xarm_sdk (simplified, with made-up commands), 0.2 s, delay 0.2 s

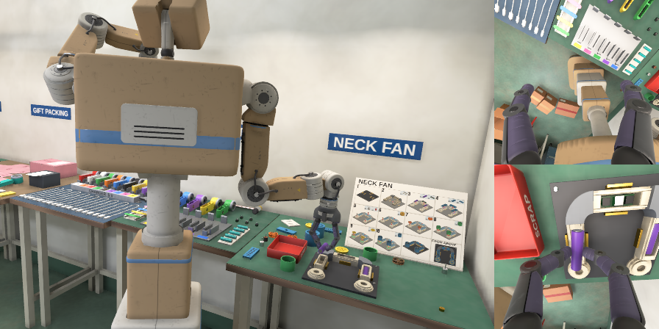R 58 -547 79, 0 0 -100, -60 -80 0, 12, tips 0 -14 145, 0 14 146. L 392 117 458, 0 0 -100, 0 -100 0, 126, tips 0 75 146, 0 -74 147. Base. Camera -1007 -120 558, 98 -13 -18, -12 -99 7
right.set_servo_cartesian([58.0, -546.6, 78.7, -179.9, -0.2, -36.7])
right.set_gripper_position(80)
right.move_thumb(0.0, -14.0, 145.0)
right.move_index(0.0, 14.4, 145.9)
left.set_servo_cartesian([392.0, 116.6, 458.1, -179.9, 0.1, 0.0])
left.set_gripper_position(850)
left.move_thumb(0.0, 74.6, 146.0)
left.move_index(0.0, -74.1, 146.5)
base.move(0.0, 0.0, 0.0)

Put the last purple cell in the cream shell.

right.set_servo_cartesian([51.1, -540.8, 55.2, -179.8, -0.1, -30.5])
right.set_gripper_position(1)
right.move_thumb(0.0, 0.2, 139.1)
right.move_index(0.0, -6.0, 137.4)
left.set_servo_cartesian([392.3, 115.7, 457.9, -179.9, 0.1, 0.0])
